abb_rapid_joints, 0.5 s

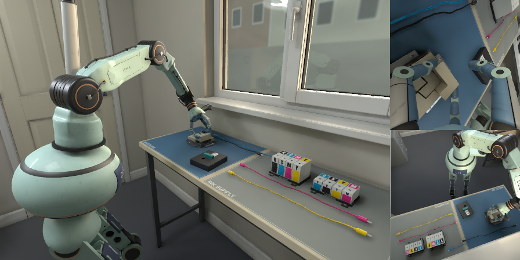R joints -42 59 71 133 -70 18, 507 264 77, 26 -61 -75, -67 -67 32, 73, tips 0 -46 146, 33 19 146, -43 24 147. Torso joints 291. Base. Camera 154 -797 458, 25 92 -31, 96 -28 -3
MoveAbsJ [-41.6,59.3,71.2,132.6,-69.6,17.8], vmax, fine, tool0;
g_MoveTo 72.8;
Set_thumb [0.0,-45.7,146.5];
Set_index [32.9,19.2,145.6];
Set_middle [-43.2,24.2,146.5];
Set_torso [291.0];
Set_base [0.0,0.0,0.0];

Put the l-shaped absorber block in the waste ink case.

MoveAbsJ [-41.7,60.6,70.9,131.7,-69.1,18.5], vmax, fine, tool0;
g_MoveTo 57.2;
Set_thumb [0.0,-39.8,145.7];
Set_index [32.5,19.0,145.6];
Set_middle [-36.2,18.2,145.5];
Set_base [-0.1,-0.2,0.0];
